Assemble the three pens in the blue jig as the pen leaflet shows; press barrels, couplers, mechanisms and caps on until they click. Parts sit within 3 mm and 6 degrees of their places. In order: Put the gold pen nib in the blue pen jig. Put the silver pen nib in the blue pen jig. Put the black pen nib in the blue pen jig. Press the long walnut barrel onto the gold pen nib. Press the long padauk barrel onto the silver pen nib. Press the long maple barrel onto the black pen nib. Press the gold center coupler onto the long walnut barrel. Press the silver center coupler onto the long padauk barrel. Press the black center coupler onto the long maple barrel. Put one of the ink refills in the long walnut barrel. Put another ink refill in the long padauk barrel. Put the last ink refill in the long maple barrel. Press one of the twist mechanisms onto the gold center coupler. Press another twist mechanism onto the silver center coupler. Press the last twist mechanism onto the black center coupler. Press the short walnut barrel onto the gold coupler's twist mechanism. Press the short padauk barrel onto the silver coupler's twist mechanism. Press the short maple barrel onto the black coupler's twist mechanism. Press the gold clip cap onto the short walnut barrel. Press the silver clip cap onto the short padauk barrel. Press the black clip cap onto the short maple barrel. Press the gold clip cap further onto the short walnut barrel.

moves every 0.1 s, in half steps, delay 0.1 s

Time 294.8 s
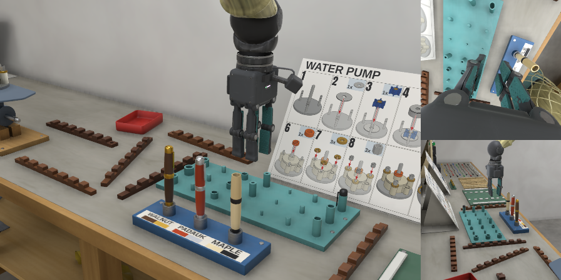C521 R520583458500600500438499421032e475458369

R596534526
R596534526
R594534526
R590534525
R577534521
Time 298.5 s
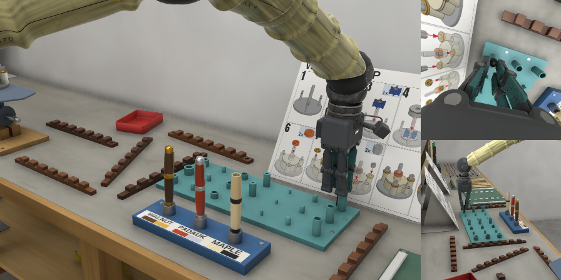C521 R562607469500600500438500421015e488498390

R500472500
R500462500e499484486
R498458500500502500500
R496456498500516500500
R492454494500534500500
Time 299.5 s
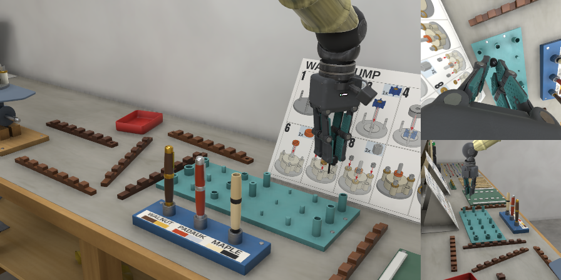C521 R554586464501600501402501479015e481477385

R437470456498600502500
R435474454498598502500
R435476454498598502500e440422504
R435476454498600502500e434428510
R435476454498600502500
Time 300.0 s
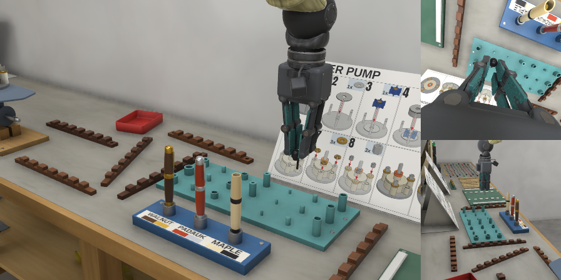C521 R537578451501600501425500566015e467453383

R435476454498598500500
R435476456498598500500
R439480460498600502500
R448484463500598502500
R456490469500590502500
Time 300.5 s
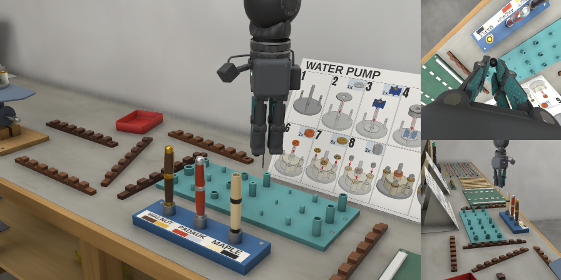C521 R520572440500600500509499600015e446436391

R460494474498580500500
R469502480498558500500
R479508487498536500500
R492520492500518502500
R496530496
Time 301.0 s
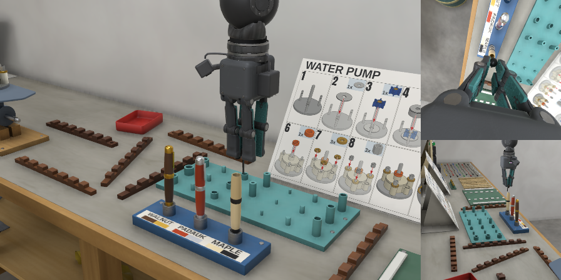C521 R512573434500600500561500579015e433431400

R498526500500500500500
R498514502
R498504502
hold
hold
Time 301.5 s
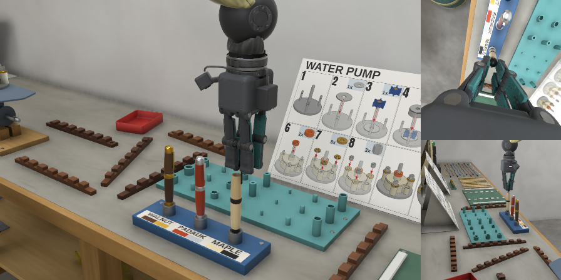C521 R511578434500600500561500579015e435433402

R500500500
hold
R500500500
R500500500
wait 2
R500502500
R500508500
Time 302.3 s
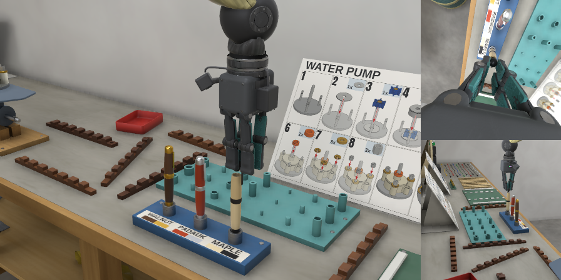C521 R512578434500600500561500579015e435433402

R500512500
R500512500
R498512500
R498514500
R500514500
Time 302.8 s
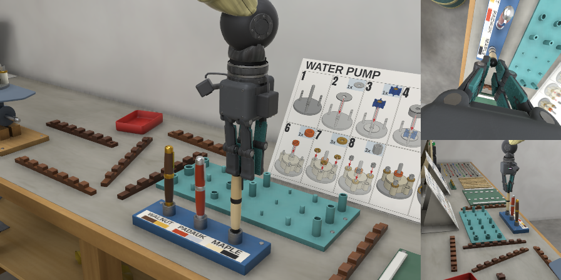C521 R512581434500600500561500579015e436435402

R500516500498500498500
R500518500
R500520500
R500520498
hold
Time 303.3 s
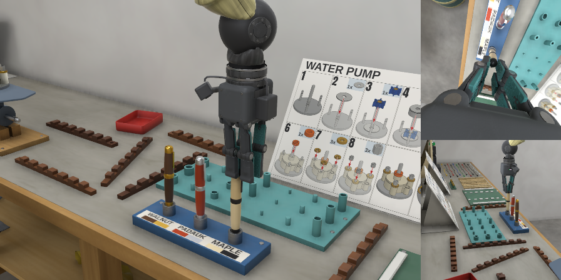C521 R512582434500600500561500579015e437436403

hold
hold
R498506502
R500500504496500500500
R500498504
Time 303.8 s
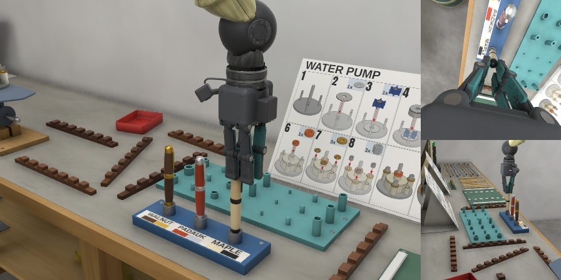C521 R512582434500600500561500579015e437436403

R498498504496500500500
R498500502
R498502500
R500504496504500500500
R500504494506500500510
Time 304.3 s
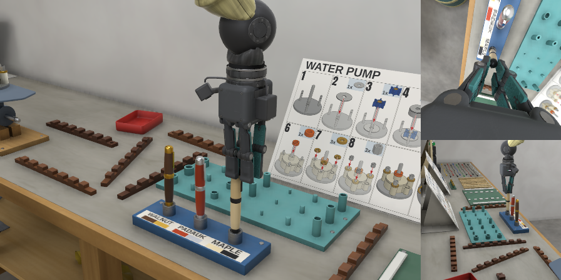C521 R512582434500600497561502579015e436436406

R500504496504500500503
hold
R500498502
hold
R500494498
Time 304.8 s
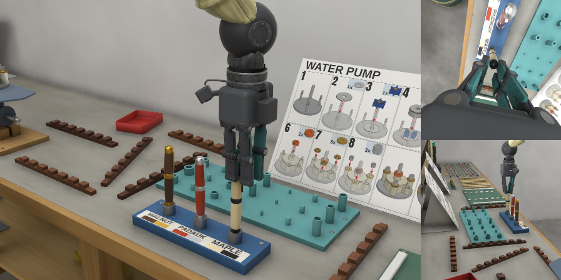C521 R512583434500600500561500579018e437436403

R500496500
R500496500
R498492500e503496490
R498480500e497490486
R500466500500498500522e487484489
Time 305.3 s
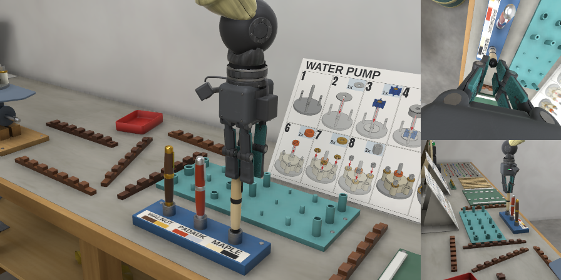C521 R512581434500600500561500579018e437435402

R494450504500484500500e479476481
R487440509500466500540
R477442513500444500540
R467448520500424502540
R460458527500412502540
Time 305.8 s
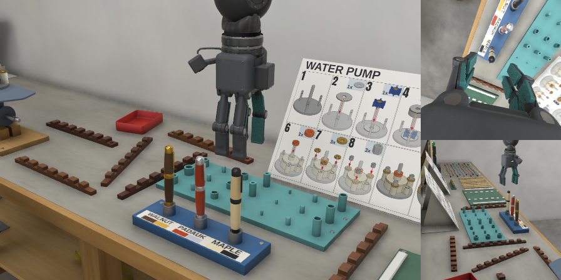C521 R509568435501600500540500592072e432428395

R456466529500408500500
R454474529500406500500
R456478529500408500500
R460484528500414502500
R463490524500426502500
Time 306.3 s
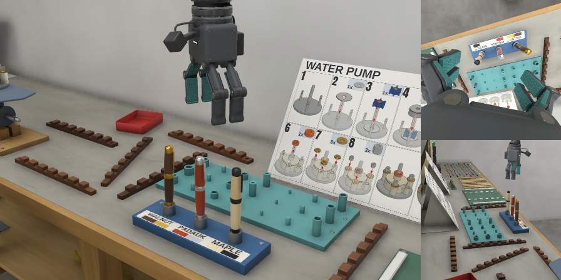C521 R497560443501600500456501590112e432423379

R473494518500446500500
R483496511502466500500
R490498507500484500500
hold
R498500500500500502500
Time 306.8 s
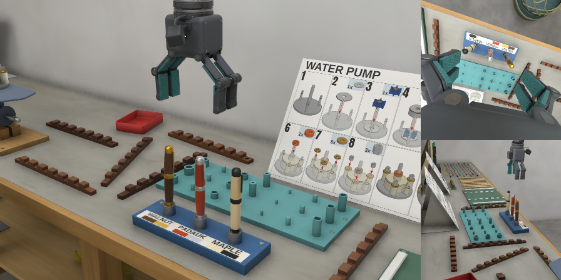C521 R491558447501600500422500562112e436423373

hold
hold
hold
R498502504500516500460
R494506506500534500460e483496525
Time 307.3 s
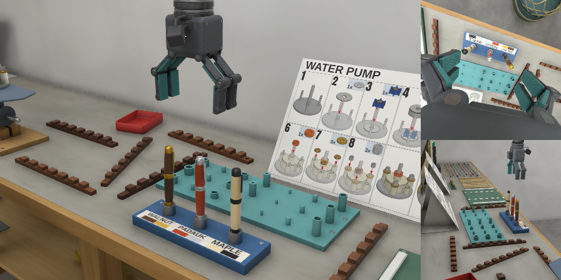C521 R491558446500600500421500562112e436423372

R489510513500558500460
R485516517500576500460
R479522523500586500460
R476526528500592500473
R474530530500594500500
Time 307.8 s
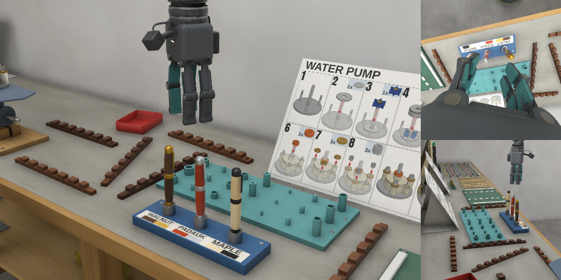C521 R489561450500600500459500591054e427422387

R474534530500594500500
R477534525498588500500e451520583
R483528521500574500500
R489526515500554500500
R492524508500536500500
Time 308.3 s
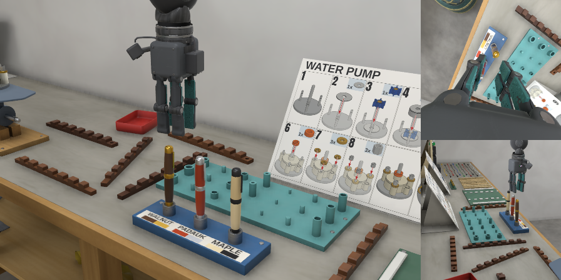C521 R482569457500600500542500591032e413426410

R496522504500518500500
R496520500
R498514498
R500506500
R500502502
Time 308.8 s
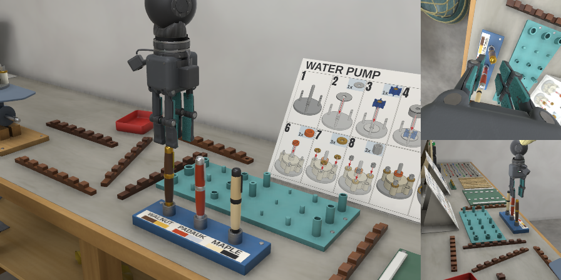C521 R481576459499600500562500579032e412430416

hold
hold
hold
hold
R500510500496500504500
R502520500494500508500
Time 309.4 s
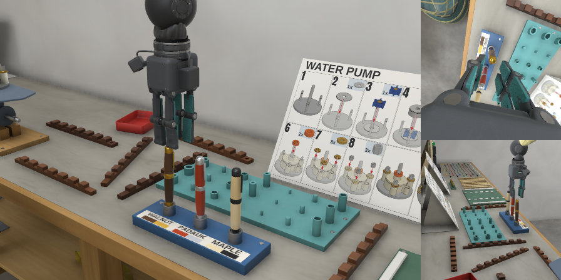C521 R481576459500600500561500579032e412430416

R502524502
R502518500
R498510500500500500500
R498506500
hold
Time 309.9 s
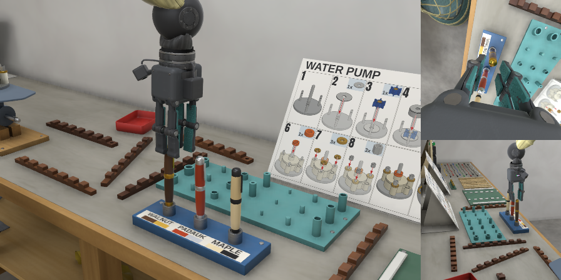C521 R481581459496600498561505579032e416433419

hold
R498498500500500500468
R498498500
hold
hold
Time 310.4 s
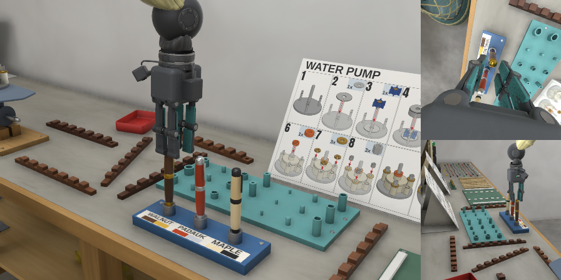C521 R481581459496600498561505579020e416433419

hold
R496500496504500496500
R492500494506500492500
R492504494504500492500
R496508498
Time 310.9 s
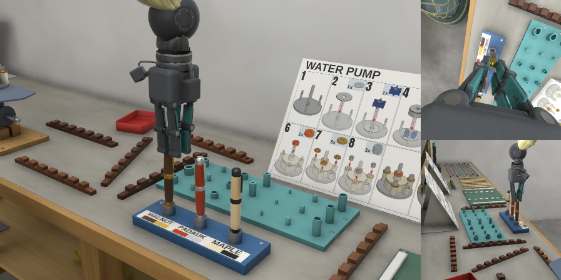C521 R480581459498600500561501579015e415432418

R500510500
R502512500
hold
hold
hold
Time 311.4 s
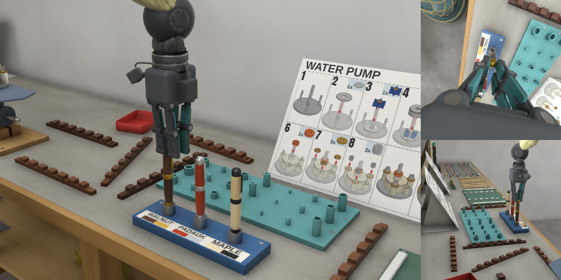C521 R480581458500600501561500579015e415432417

R498506500498500498500
R496500500500500496500
R496498500500500496500
R496498498500500496500
R498500498
